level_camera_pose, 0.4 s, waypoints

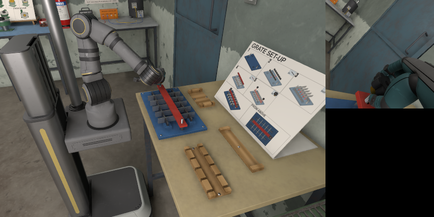R -14 480 929, 9 89 45, 32 -45 83, 13, tips 11 27 102, 20 54 105, 4 52 104. Base. Camera 1408, 0 57 82, 100 1 0
R496620482509589545532455583013t500500500i500500500m500500500 B500500500

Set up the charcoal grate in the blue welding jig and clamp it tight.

R497618483496589545507455589000t503514496i499494499m500495497
